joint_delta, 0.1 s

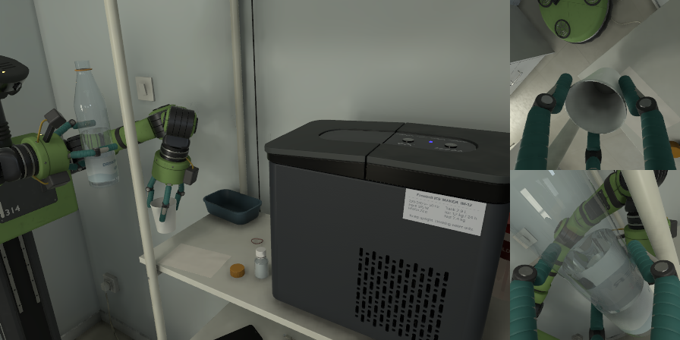R joints 125 47 -108 112 20 26 -85, 430 45 298, 6 100 -5, 100 -6 0, 81. L joints 111 29 -95 71 123 -108 33, 484 145 112, -29 -11 -95, 21 96 -17, 60. Torso joints 635. Camera 1162 -434 530, -53 77 -35, 83 56 -4

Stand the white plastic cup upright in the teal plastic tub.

R501500500500500500501496 L528485457444501464343495
